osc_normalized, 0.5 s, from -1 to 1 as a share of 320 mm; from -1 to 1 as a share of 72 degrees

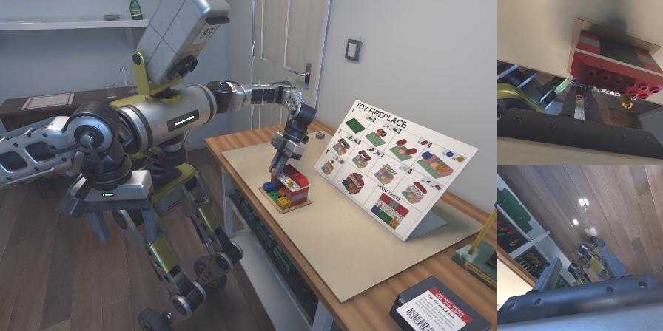R 290 -320 224, 0 0 -100, -77 -64 0, 73. L 307 191 97, -22 -41 -89, 90 -44 -2, 15. Base. Camera 672 -489 588, -49 70 -52, 82 57 1

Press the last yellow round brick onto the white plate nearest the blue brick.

[0.000, 0.000, 0.000, 0.000, 0.000, 0.000, -0.32, -0.006, -0.008, -0.012, 0.006, -0.004, 0.002, 1.00, 0.000, 0.000, 0.000]
